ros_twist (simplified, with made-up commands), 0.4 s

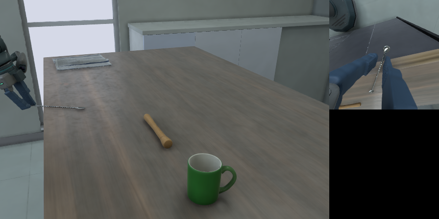R 354 448 7, 35 -12 -93, 68 72 17, 18. Camera 182 -722 451, 52 75 -40, 82 -57 0

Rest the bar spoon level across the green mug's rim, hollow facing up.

twist: {linear: {x: 0.001, y: 0.005, z: -0.027}, angular: {x: 0.01, y: -0.01, z: 0.02}}
gripper: {position: 0.018}
